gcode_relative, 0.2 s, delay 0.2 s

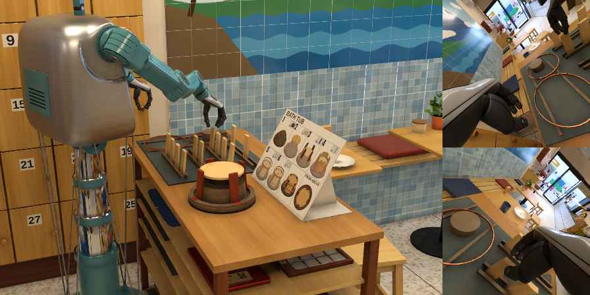R 582 -60 136, -7 3 -100, 92 -37 -8, 24, tips 15 27 125, 21 66 126, 4 67 125. L 450 265 177, 0 0 -100, -99 15 0, 20, tips 15 -29 125, 21 -64 126, 4 -64 125. Base. Camera -1007 -1823 864, 64 69 -33, 73 -68 -1

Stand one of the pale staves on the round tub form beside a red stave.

T1 G91 G1 X-0.3 Y-0.8 Z-4.0 A0.0 B0.1 C-0.5 S7.3
T1 M100 (thumb) 0.2 3.2 0.0
T1 M100 (index) -0.1 -3.8 0.0
T1 M100 (middle) 0.0 -3.7 0.0
